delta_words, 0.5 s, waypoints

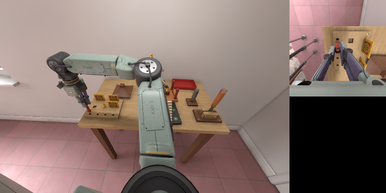R -343 431 401, 0 100 0, 6 0 100, 15. Base. Camera 547, 0 68 73, 100 0 0

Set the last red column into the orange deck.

R right 183 up 64 away 15 ccw 2 close 3 B500500500
